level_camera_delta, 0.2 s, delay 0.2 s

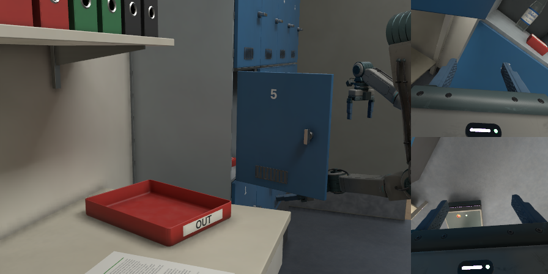R 702 270 1939, 0 100 0, 91 0 42, 110. L 267 479 1497, -96 20 18, 8 -41 91, 78. Camera 1256, 0 19 98, 100 0 0

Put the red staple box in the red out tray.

R500500500 L444450598477506493532
